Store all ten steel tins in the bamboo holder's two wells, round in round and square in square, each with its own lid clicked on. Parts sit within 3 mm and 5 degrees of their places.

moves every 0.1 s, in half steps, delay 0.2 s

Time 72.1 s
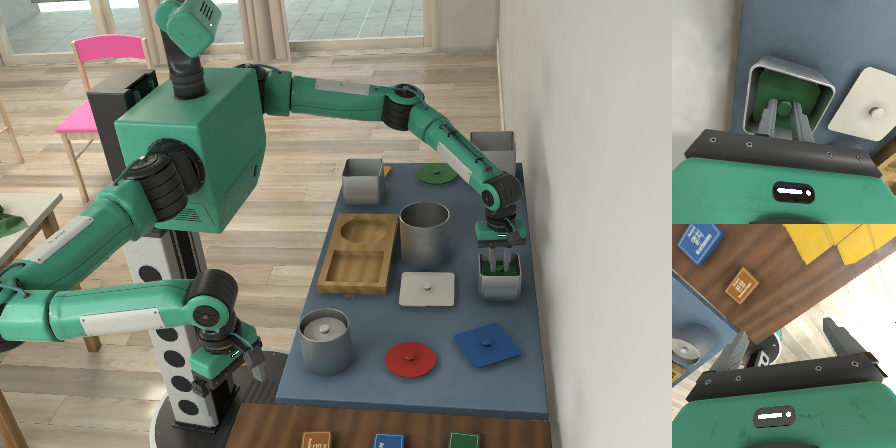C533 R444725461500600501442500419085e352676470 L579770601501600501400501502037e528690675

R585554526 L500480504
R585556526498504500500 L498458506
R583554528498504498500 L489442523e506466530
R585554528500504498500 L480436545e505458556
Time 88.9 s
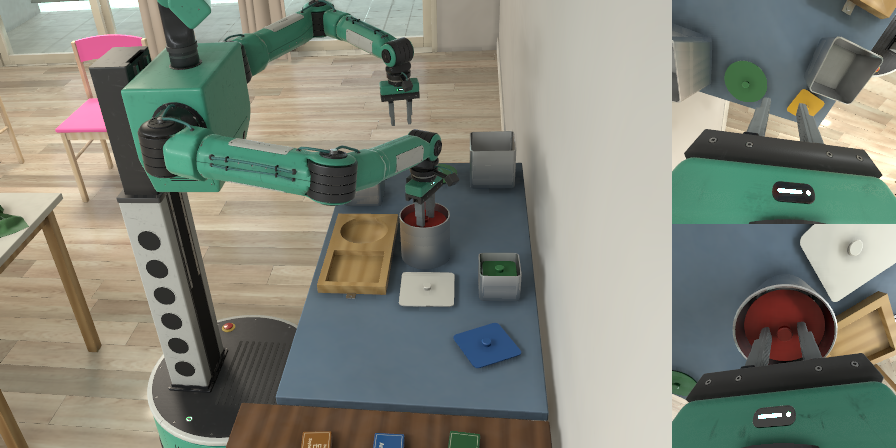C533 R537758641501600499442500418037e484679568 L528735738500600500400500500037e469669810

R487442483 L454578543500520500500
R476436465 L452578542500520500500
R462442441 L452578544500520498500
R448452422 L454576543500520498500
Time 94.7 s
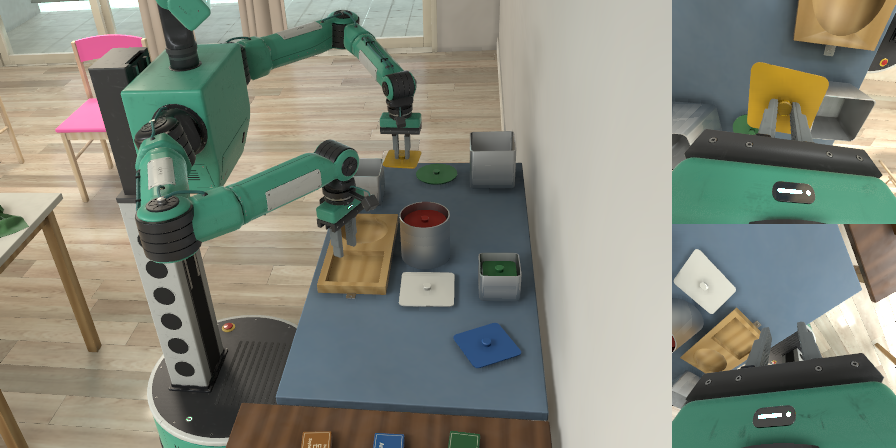C533 R488724566500600500442500419037e415665508 L531743700500600501402500520018e493672784

L537500403498494500500
L537500405500494500500
L539500403500494498500
L539498403498494498500e530506400
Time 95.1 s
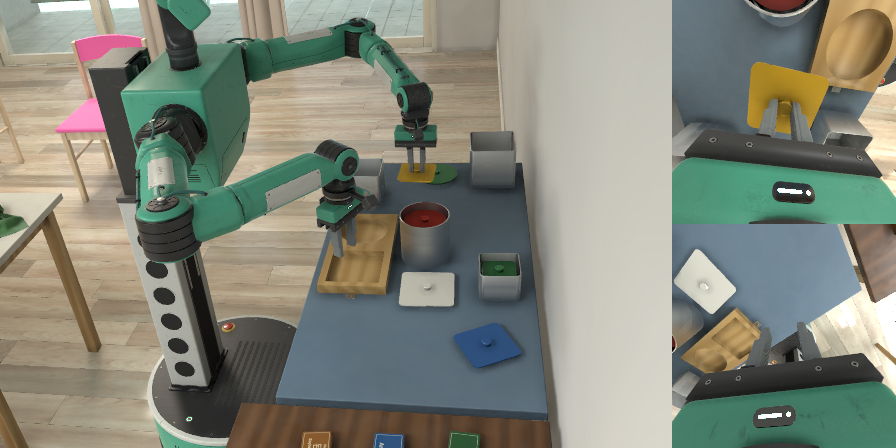C533 R488724566500600500442500419037e414665508 L539743679499600500401499516018e504674763

Re504502501 L539498405498494498500e524504397
L538500407500494498500e519506392
L535502413500494500500e512510396
L528498432498494500500
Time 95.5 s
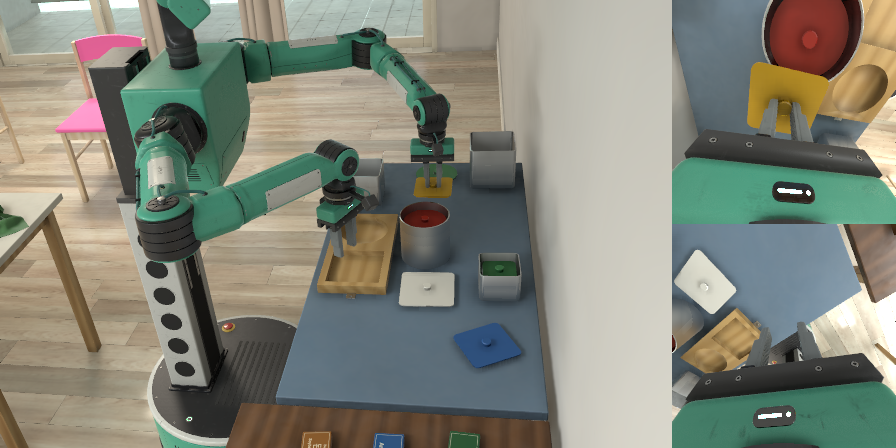C533 R488724566500600500442500419037e414665508 L548744657500600501401500511018e509675741

L518498456
L507498481
L501498496500500498500
hold
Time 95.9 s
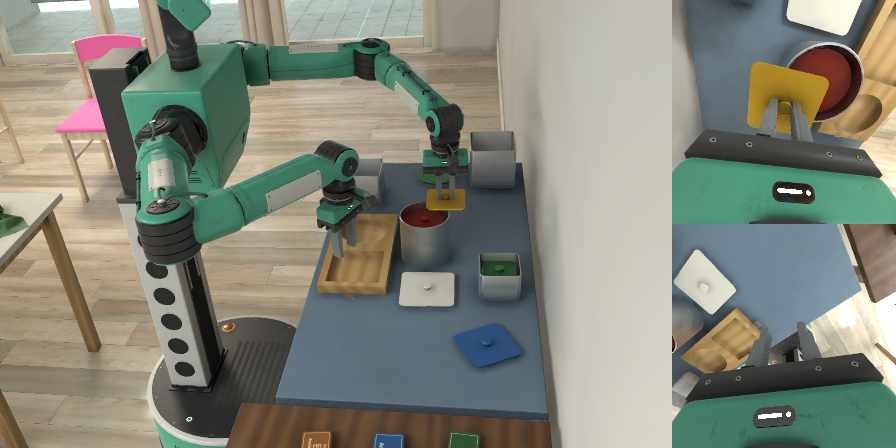C533 R488724565500600500442500419037e414665508 L553744646500600500400500508018e510676728

hold
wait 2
L499498504
L499498506
hold
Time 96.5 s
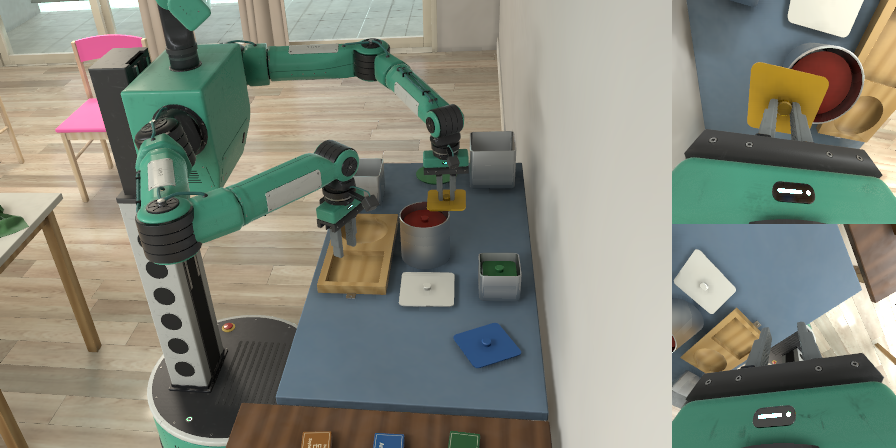C533 R488724566500600500442500419037e414665508 L553744646501600500400500508018e510676728

hold
hold
B501497500
B506488500
B512475500
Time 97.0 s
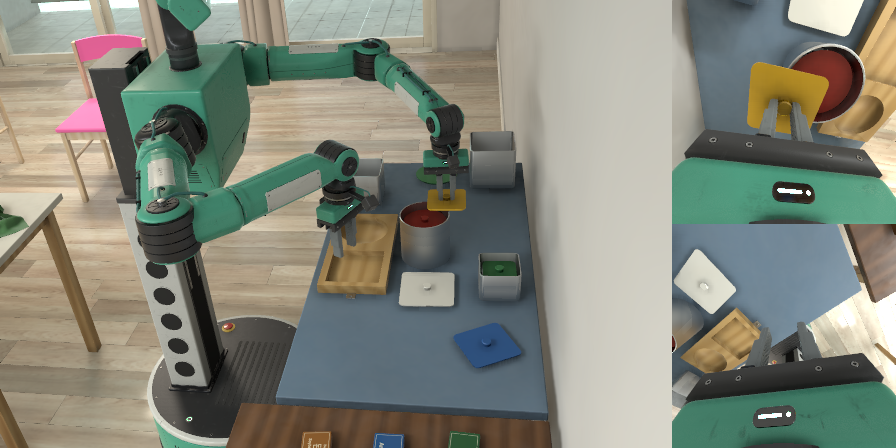C533 R488724565500600500442500419037e414665508 L553744646501600500400500508018e510676728

B517463499
B521454499
B525449499
B526446499
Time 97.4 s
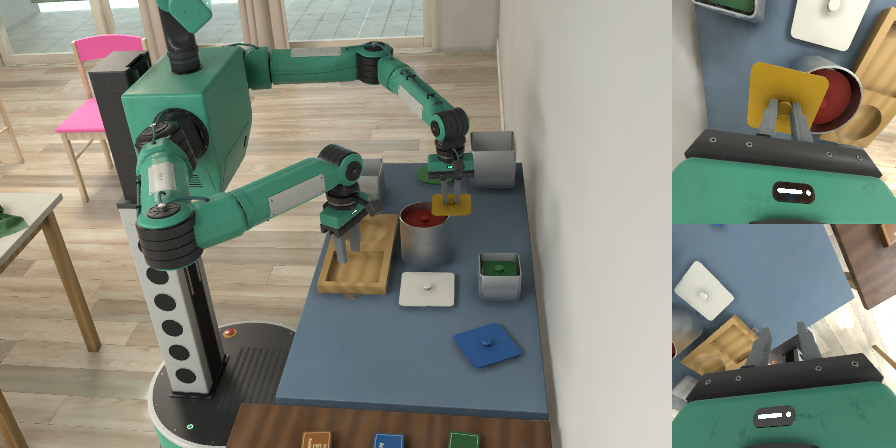C533 R492724553500600500442499419037e419665492 L557744633500600500400500508018e515676712

B525447499
B523452500
B519459499
B514469499
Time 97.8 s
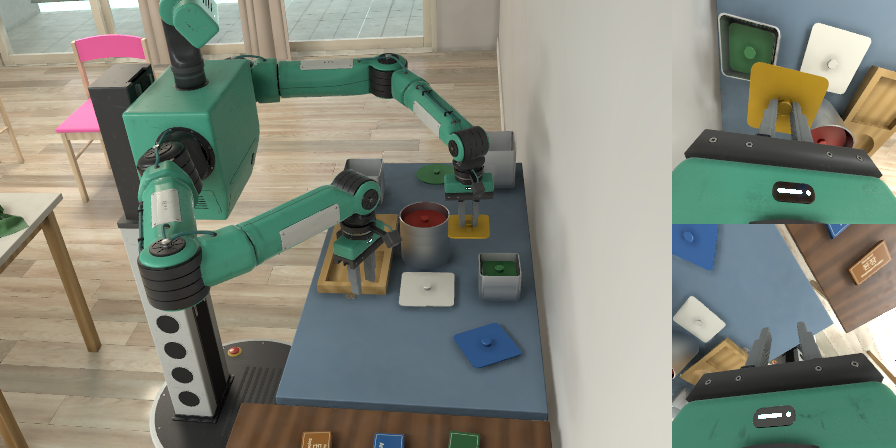C533 R499724527500600500442500419037e426665468 L564744607500600501400500509018e522676687

B509481500
hold
hold
hold
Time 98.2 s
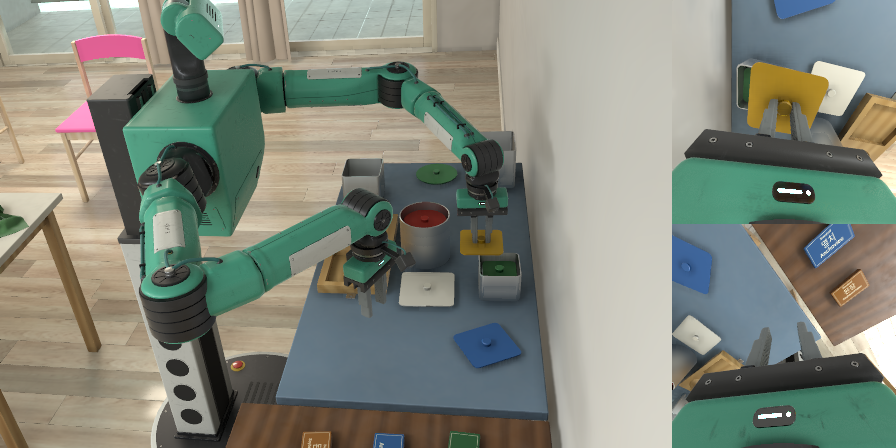C533 R502724514500600500442500419037e429665458 L568744595500600501400500509018e525676678

hold
hold
hold
hold
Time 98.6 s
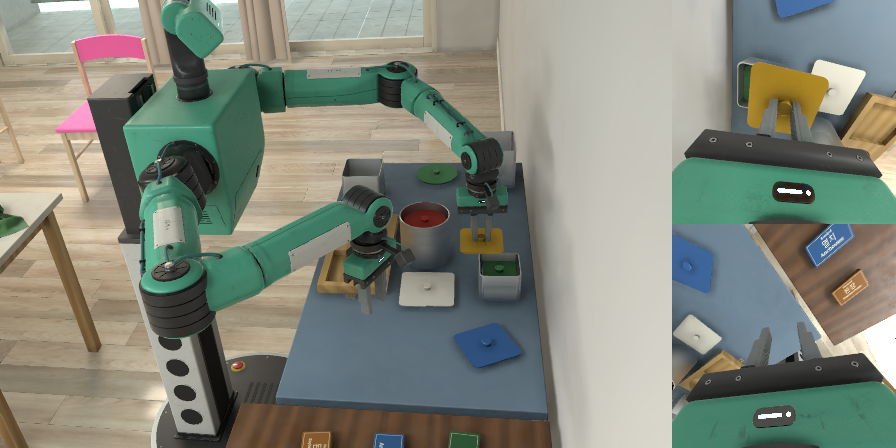C533 R502724516500600500442500419037e428665458 L567744596501600500400501509018e525676678

hold
hold
hold
L498510500
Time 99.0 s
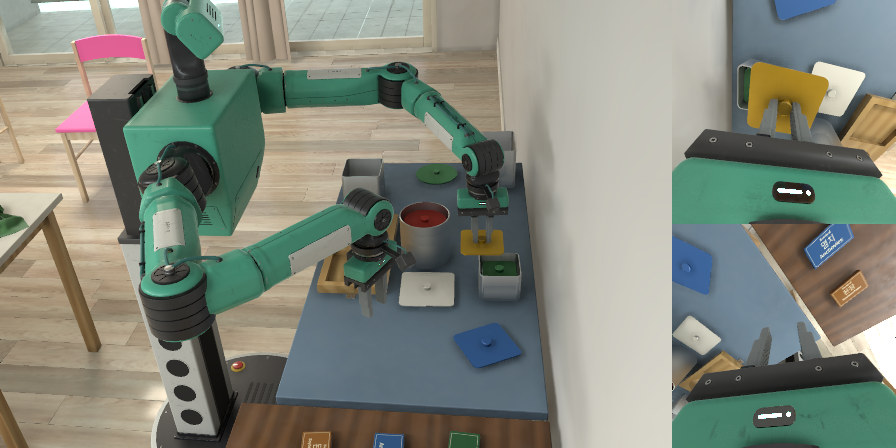C533 R502724515500600500442500419037e428665458 L567744596500600500400500509018e525676678

L498524498
L499538496
L501544496
L501540496
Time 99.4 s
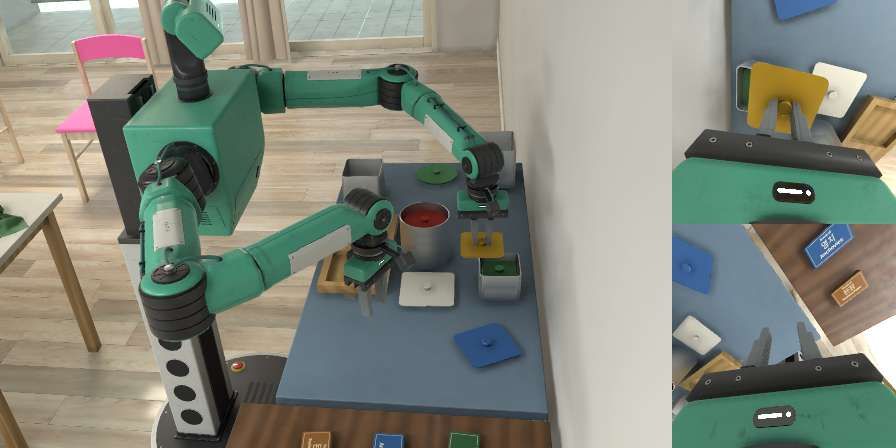C533 R502724515500600500442500419037e428665458 L568748595500600500400500509018e525679676

L500528498
L498512500
L498502502
hold
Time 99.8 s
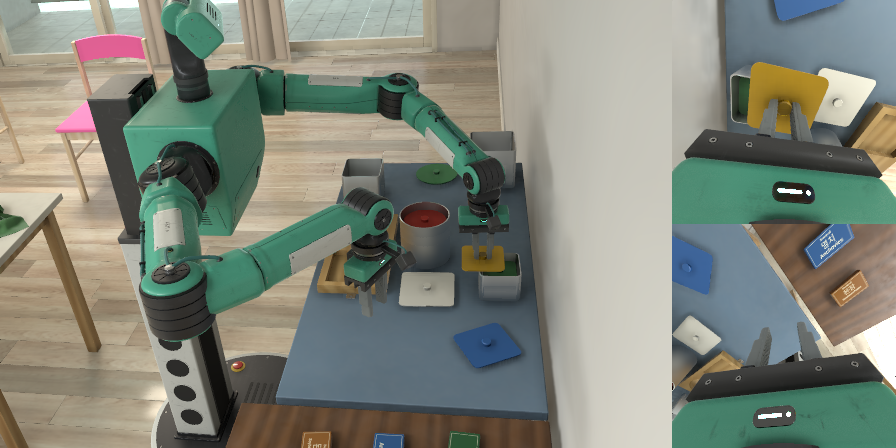C533 R502724515500600500442500419037e428665458 L568756594500600501400500509018e524683675

hold
L511498510
L523500518
L538502527
L547506532498498500500e502504490
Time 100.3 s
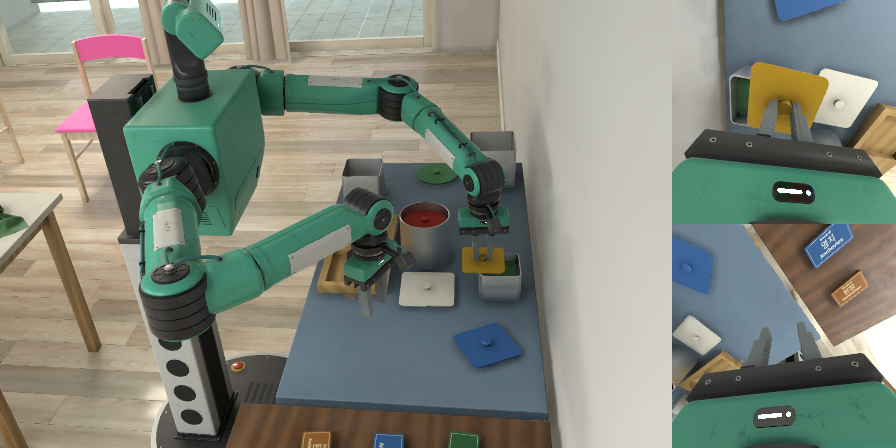C533 R502724515500600500442500419037e428665458 L570756595501600500400500509018e524683675

L540512527
L524518516
L509520508
L501518504
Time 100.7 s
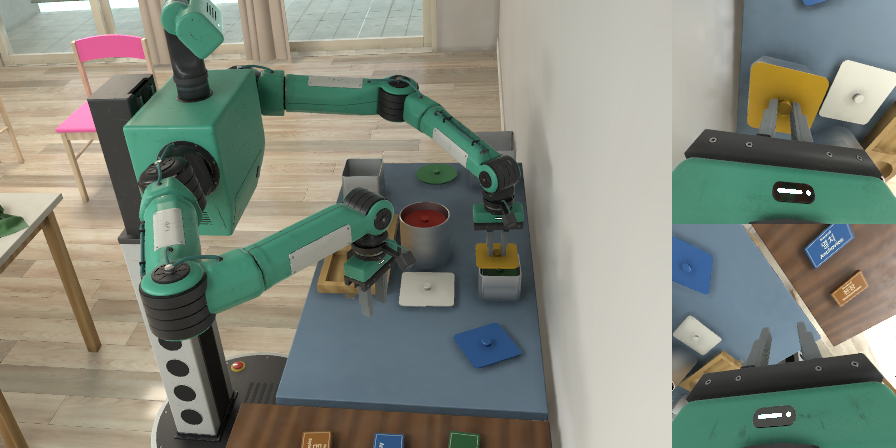C533 R502724515500600500442500419037e428665458 L579759600500600500400500508018e524685674

L498516502
L498516502
L498514502
L498512502
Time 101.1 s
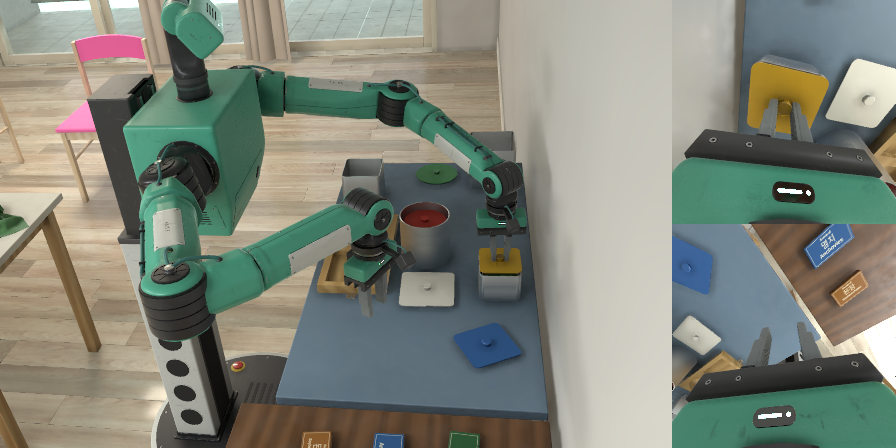C533 R502724515500600500442500419037e428665458 L579763601500600500400500508018e524687674

L498508502
hold
hold
L497522504
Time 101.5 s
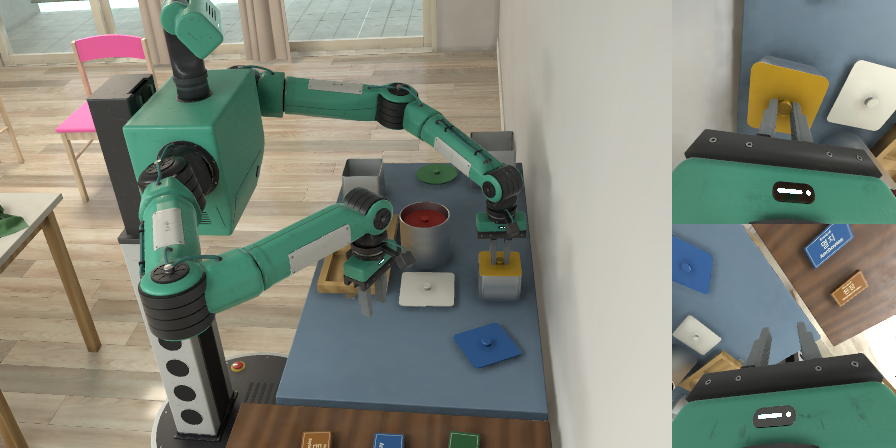C533 R502724515500600500442500419037e428665458 L579764601500600500400500508018e523688673

L497536504
L498546502
L498554502
L498556502
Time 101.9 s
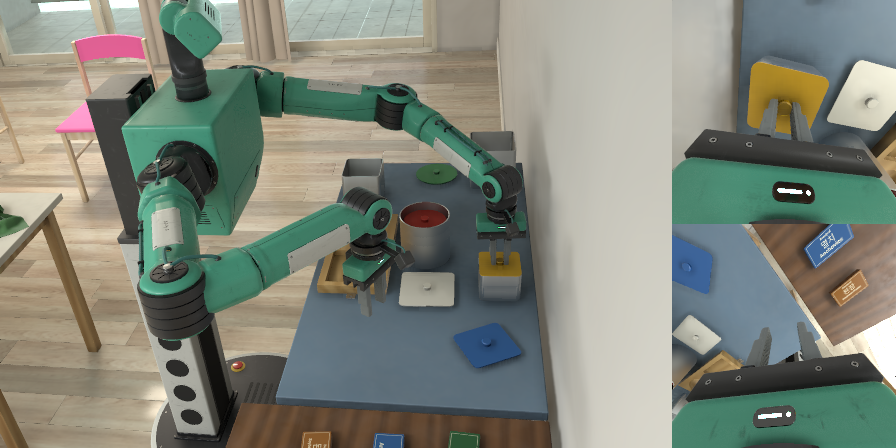C533 R501723516500600500442500419037e429665458 L579765601501600499400501508018e523689672

hold
hold
hold
L497534504
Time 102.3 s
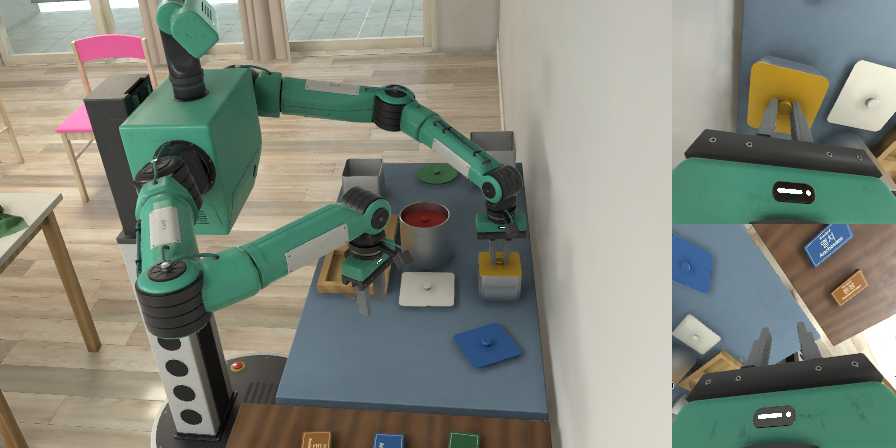C533 R501724516500600500442500419037e429665458 L579765601501600500400501508018e523689671

L497508506e503496507
L494466509e508472515
L491420515e507454530
L484384522e508440538
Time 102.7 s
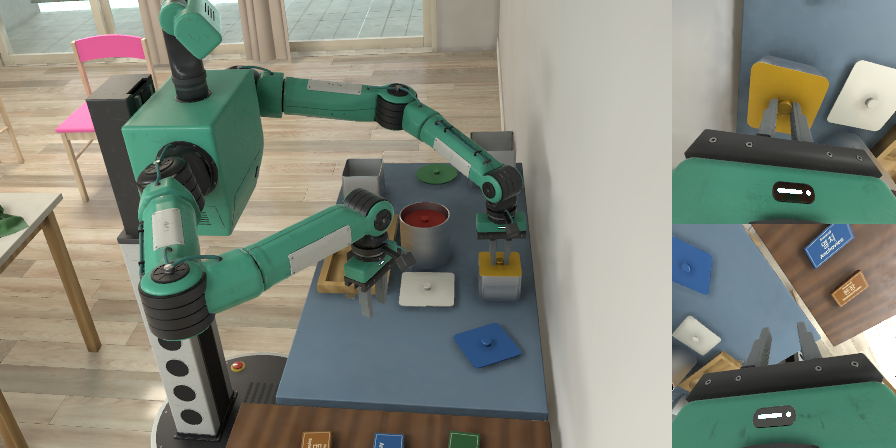C533 R503724515499600500442500419037e429665458 L579764601500600500400500508018e524687674

L476380533e504438547
L473392542500500500500
L471404552
L465414561
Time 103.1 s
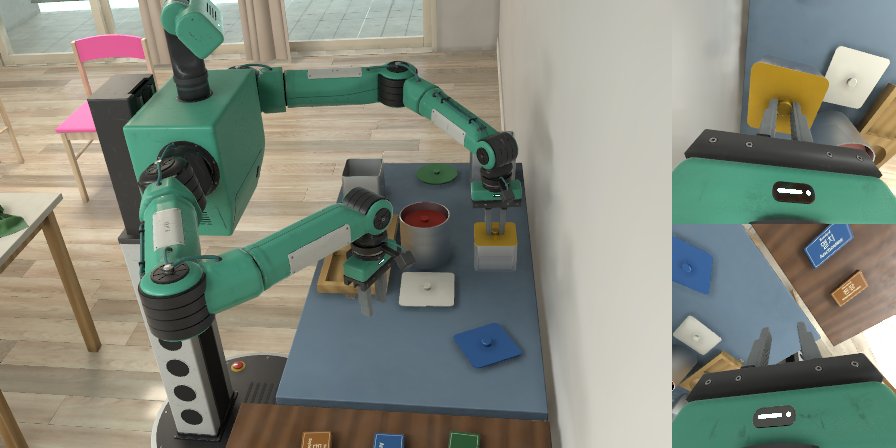C533 R502724515500600500441500419037e428665458 L575740607501600500400501508018e525674685

L458424572
L450436583500502500500e479466590
L446448590e472470595
L446462594e468482592
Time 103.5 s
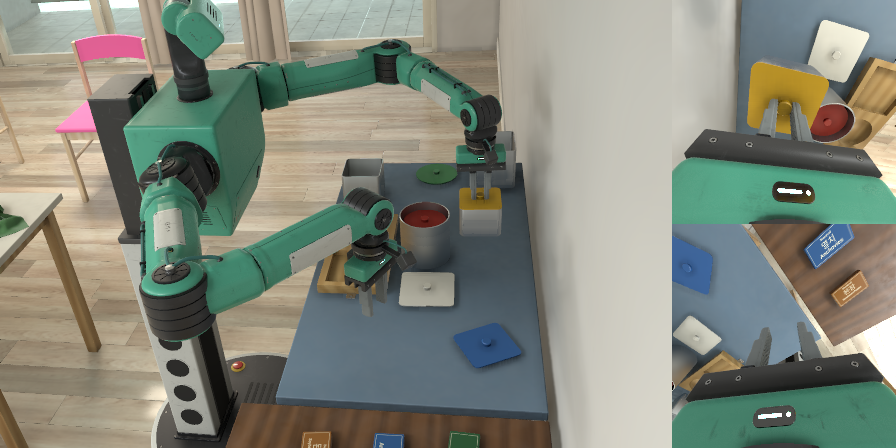C533 R502724515500600500442500419037e428665458 L567725622501600500400501508018e521666704

L446474594e462494595
L445484596e456496594
L443492598e450500593
L441498598e444508592
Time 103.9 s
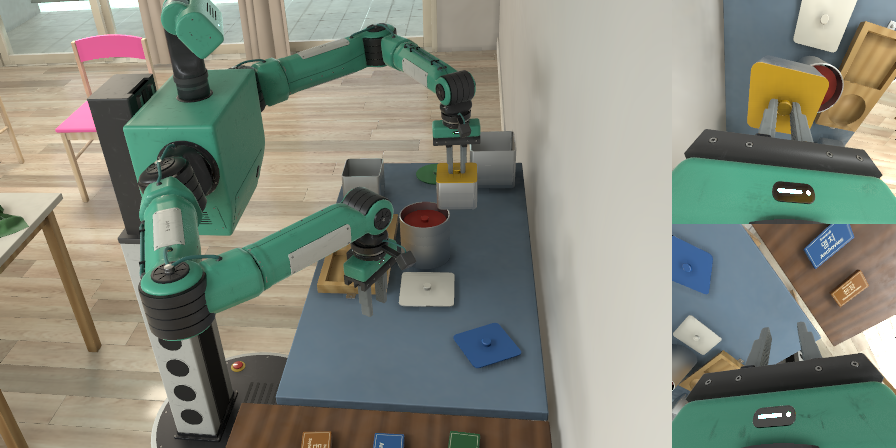C533 R502724515500600500442500419037e428665458 L556719642501600500400501509018e513663725

L443504598500502500500e439506587
L443510598
L443510596
L444512594
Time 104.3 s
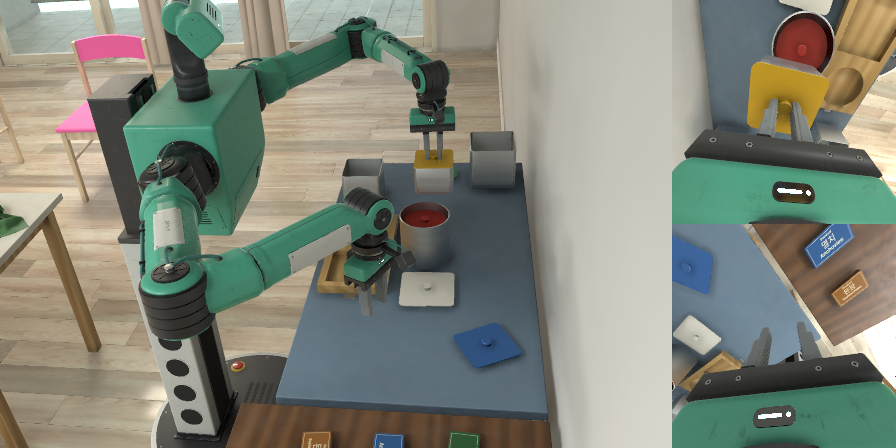C533 R502724516500600500442500419037e428665458 L543720663501600500400501510018e499664745

L444514594
L444514594
L444512594
L444512594500502500500
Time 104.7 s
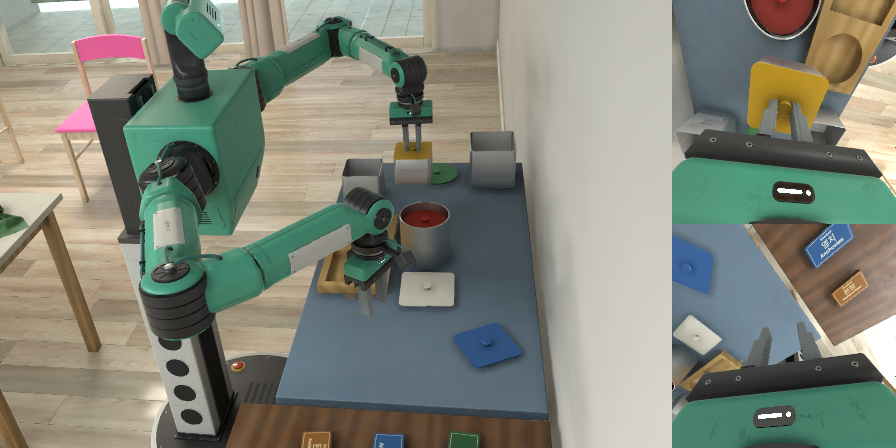C533 R502724516500600500442500419037e428665458 L532724683501600500400501510018e480668762

L444512592
L444512592
L444512592
L444512590
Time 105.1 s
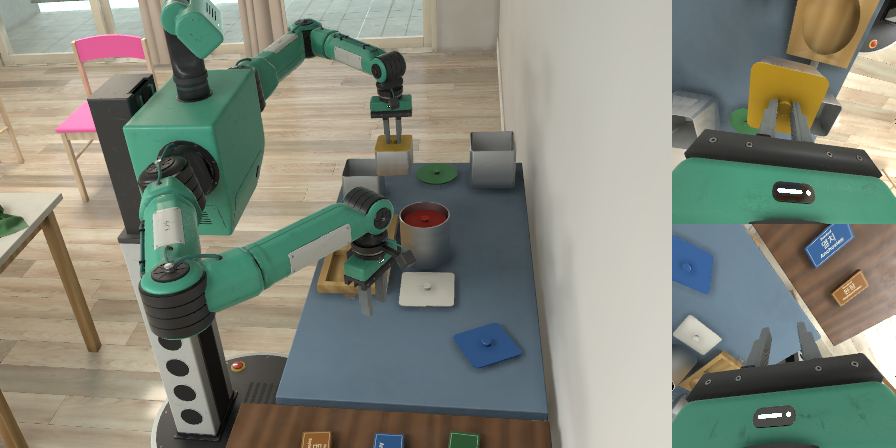C533 R502724516500600500442500419037e428665458 L520728704501600499401501511018e457672774

L447512584
L460508566
L472504546
L486500522
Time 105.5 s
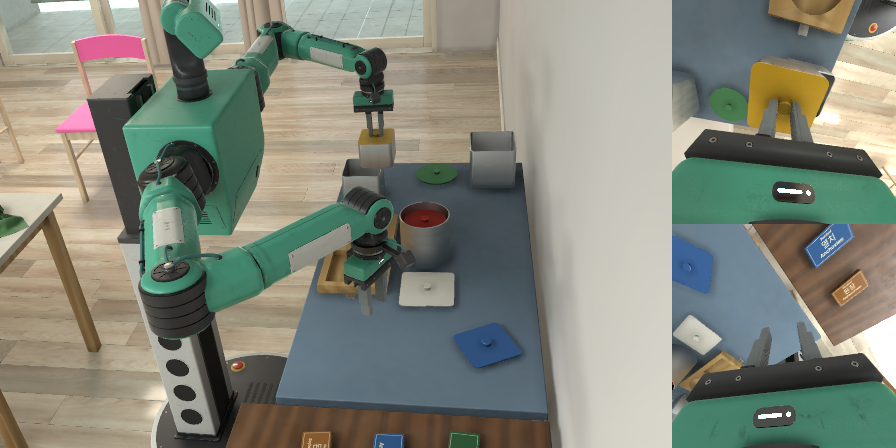C533 R502724516500600500442500419037e428665458 L509731722501600499401501511018e434673778

L495498505
hold
hold
hold
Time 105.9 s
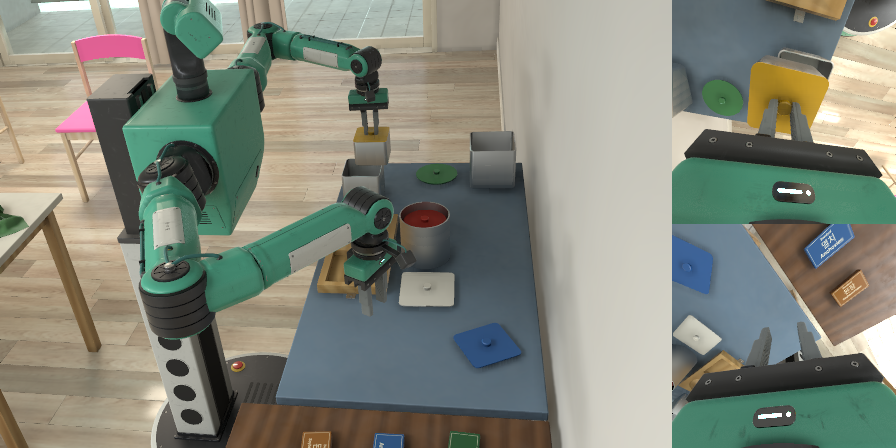C533 R502724516500600500442500419037e429665458 L507731725501600500401501511018e431673779

hold
L496496497
L497496495
hold
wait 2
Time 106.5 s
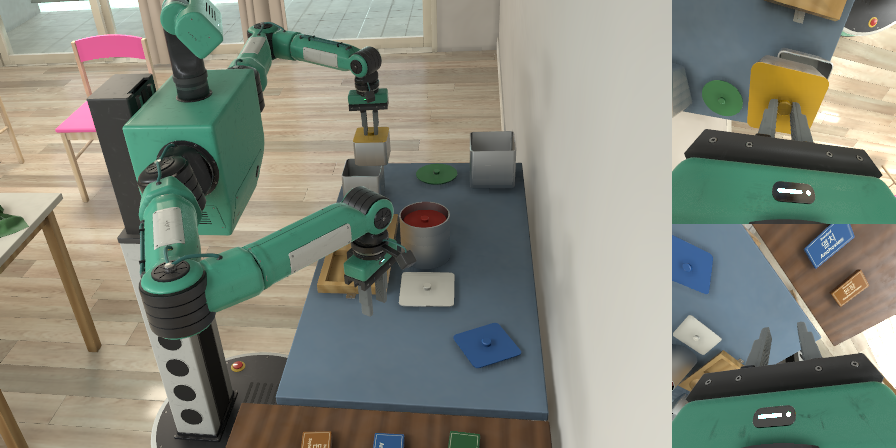C533 R502724516500600500442500419037e428665458 L507731725501600500401501511018e431673779

L480498501e484508499
L461504504e466508498
L457514505e462506500
L465524504e470504499
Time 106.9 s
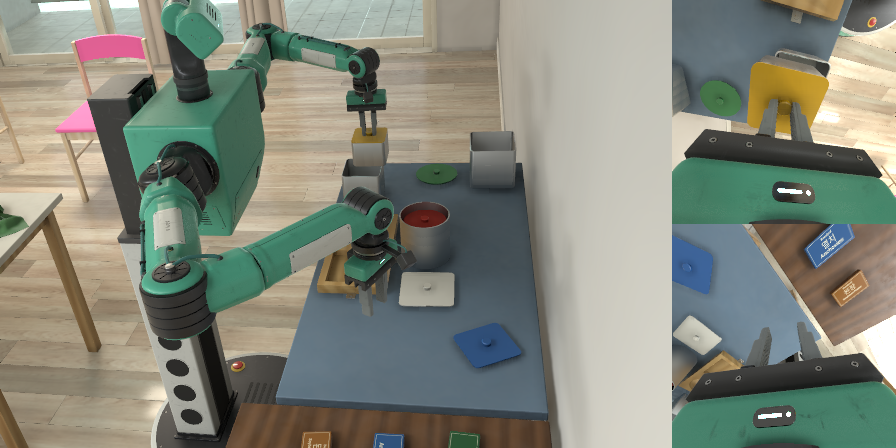C533 R502724516500600500442500419037e428665458 L503732725501600500401501511018e427675779

L477532502
L494530499
L498530500
L498532500
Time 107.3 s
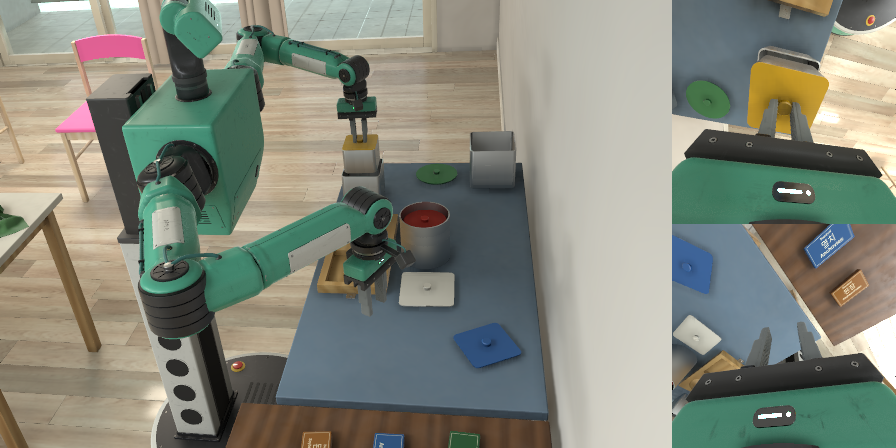C533 R502724516500600500442500419037e429665458 L499739726501600500401501511018e422675779

L496532499
L496532499
L498542498
L498552498
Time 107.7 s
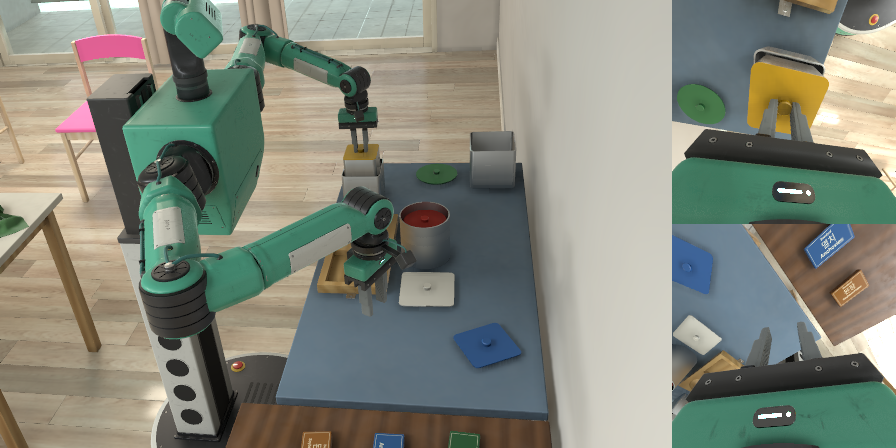C533 R502724516500600500442500419037e429665458 L499747726501600500401501511018e424674779

L498556500
L498554500
L496538497
L498520500500498500500
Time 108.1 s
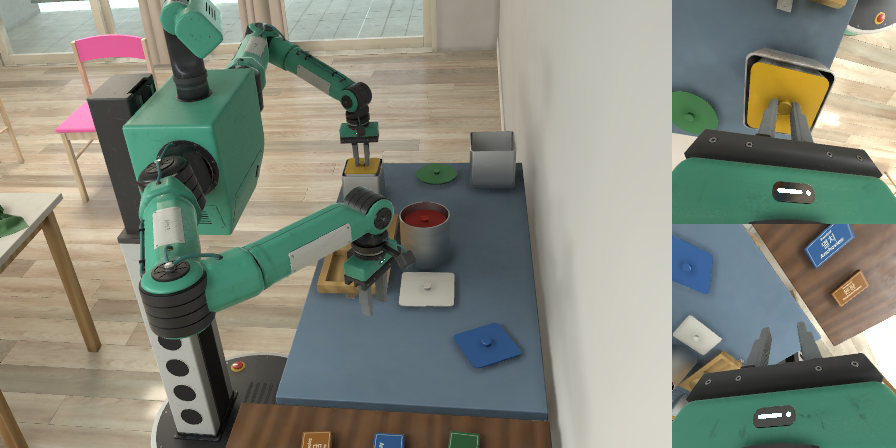C533 R502724516500600500442500419037e429665458 L499760726501600500401501511018e429673779

L498506500
hold
hold
R483498483 L498498500500500500519
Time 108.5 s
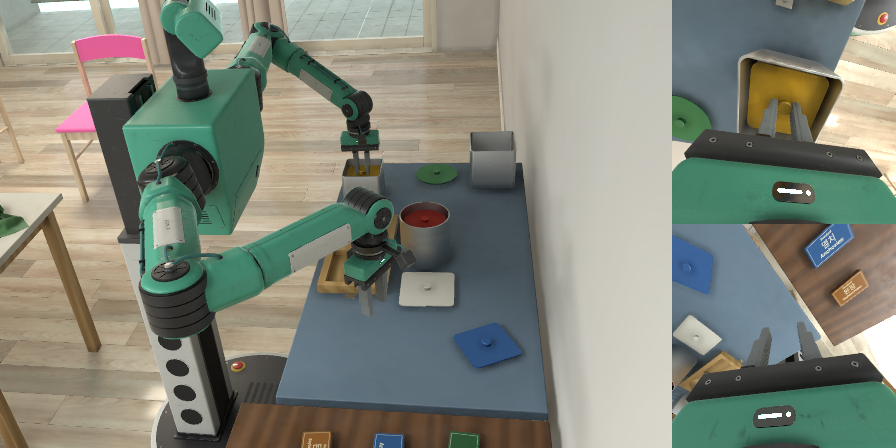C533 R502724516500600500442500419037e428665458 L499764726501600500400501510018e430673779

R463498465
R442498446
R426496431 L496494499
R420496422 L498476498
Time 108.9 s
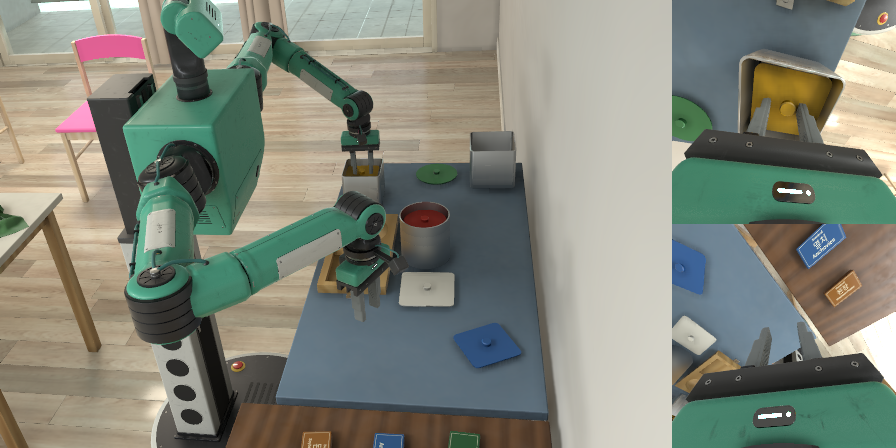C533 R495724509500600500442500419037e418667456 L499764726500600500400500510037e431673779

R425496427 L499454494
R441498441 L503432480e492506499
R458498460 L508420465e508508501
R479498480 L513422445
